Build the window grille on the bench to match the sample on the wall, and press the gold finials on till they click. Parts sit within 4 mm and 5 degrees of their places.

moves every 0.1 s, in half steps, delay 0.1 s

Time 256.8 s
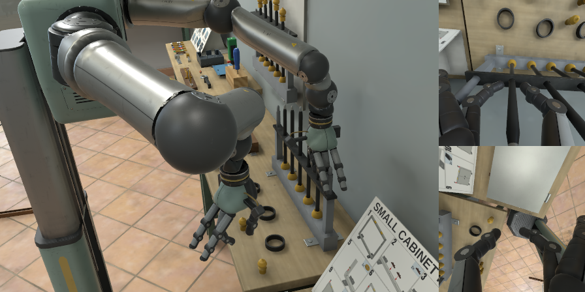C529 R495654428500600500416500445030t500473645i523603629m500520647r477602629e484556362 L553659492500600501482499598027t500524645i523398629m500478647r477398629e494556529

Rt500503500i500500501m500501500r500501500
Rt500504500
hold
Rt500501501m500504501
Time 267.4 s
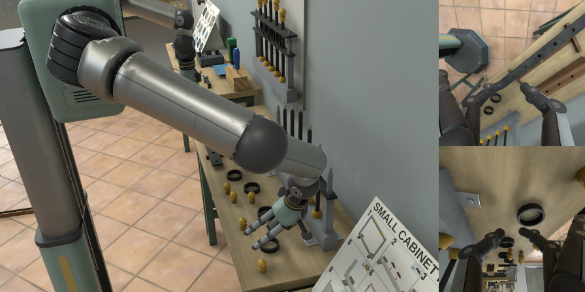C529 R524696480482591538410500457024t500478645i523601631m500520647r477603629e505585401 L459654615500600500556500583027t500524645i523398629m500478647r477398629e395552633

R489498495
hold
hold
hold
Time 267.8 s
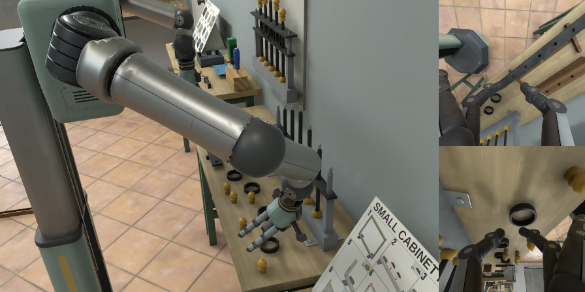C529 R521696479481591538410500456024t500478645i523601631m500520647r477603629e505585399 L459654615500600500556500583027t500524645i523398629m500478647r477398629e395552633

hold
R499510497t500503500m500496500
R499522497t500505500m500495500
R499530497m500495500
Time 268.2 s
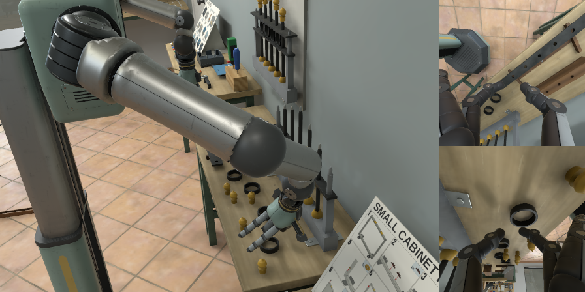C529 R521697479481591538410500456023t500479645i523601631m500519647r477603629e505585400 L459654615500600500556500583027t500524645i523398629m500478647r477398629e395552633

R499528497t500505500m500495500
R499520497t500505500m500495500
R498512499t500505500m500495500
R499506497t500505500m500495500
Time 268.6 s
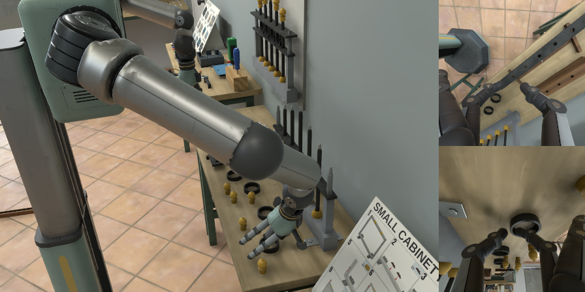C529 R521703479481591538410500456012t500484645i523601631m500513647r477603629e504588402 L459654615500600500556500583027t500524645i523398629m500478647r477398629e395552633

Rt500505500m500495500
Rt500505500m500495500
Rt500505500m500495500
Rt500506497i500501499m500490495
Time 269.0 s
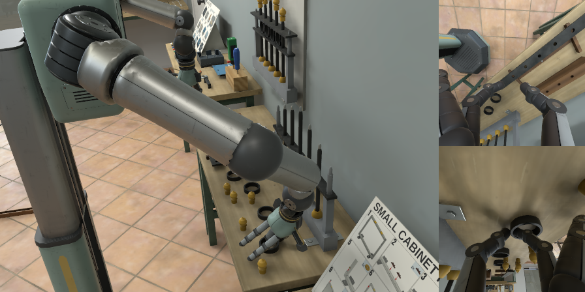C529 R521704479481591538410500456002t500489645i523601631m500508647r477603629e504589403 L459654615500600500556500583027t500524645i523398629m500478647r477398629e395552633

Rt500517491i500498501m500473484r500497503
Rt500526483i500495504m500461470r500494505
R498498499t500528481i500493505m500459467r500492506
Rt500528481i500495504m500459467r500493505
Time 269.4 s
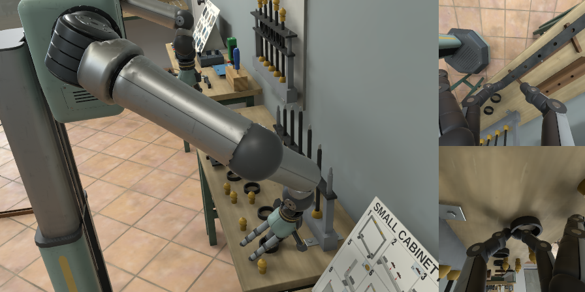C529 R521704478481591538410500456000t500491644i523595635m500506646r477599632e504589403 L459654615500600500556500583027t500524645i523398629m500478647r477398629e395552633

R498496499t500528483i500497502r500494505
R499486497t500527483i500499501r500493504
R499474497i500499501r500493504
R500458500i500498501m500458467r500496503
